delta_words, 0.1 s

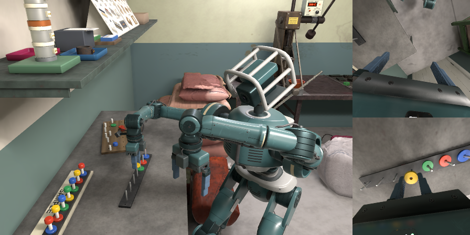R -183 673 1035, -1 100 1, 19 -1 98, 34. L 40 520 691, 0 100 0, 70 0 -72, 110. Base. Camera 752, 0 40 92, 100 0 0

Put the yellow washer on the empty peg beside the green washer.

R right 1 down 2 away 1 close 4 L right 0 B500500500
